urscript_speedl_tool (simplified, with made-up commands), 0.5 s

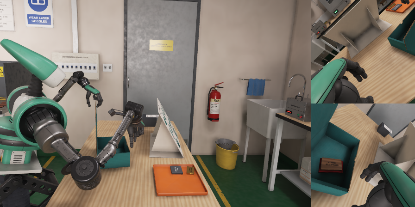R -101 413 1069, 0 100 0, -1 0 100, 62, tips 15 8 125, 24 85 125, 6 85 125, -10 40 66, -21 39 59. L -399 322 1480, 0 100 -1, -100 0 5, 40, tips 16 -19 124, 23 -74 125, 6 -74 125, -10 -41 66, -22 -39 59. Base. Camera 546, 1 20 98, 100 -3 0

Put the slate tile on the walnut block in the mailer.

right: speedl(in_tool([-0.109, -0.043, 0.006, 0.00, 0.01, 0.71]), a=5)
right: rq_move(72)
right: set_thumb([0.000, -0.009, 0.000])
right: set_index([0.000, 0.008, 0.000])
right: set_middle([0.000, 0.006, 0.000])
right: set_ring([0.000, 0.000, 0.000])
right: set_little([0.000, 0.000, 0.000])
left: speedl(in_tool([0.000, 0.000, 0.000, 0.00, 0.00, 0.00]), a=5)
left: rq_move(148)
left: set_thumb([0.000, 0.000, 0.000])
left: set_index([0.000, 0.000, 0.000])
left: set_middle([0.000, 0.000, 0.000])
left: set_ring([0.000, 0.000, 0.000])
left: set_little([0.000, 0.000, 0.000])
set_base([0.000, 0.000, 0.000])
